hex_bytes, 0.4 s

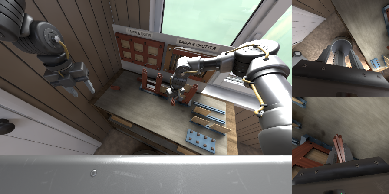R 190 591 396, 1 100 -1, -95 1 -30, 21. L -260 318 255, 0 100 0, 96 0 29, 56. Base. Head 0 54. Camera 706, 0 81 58, 100 0 0

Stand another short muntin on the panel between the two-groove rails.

6BE83153382782E495FFF8008008008008008007C9800800800800800
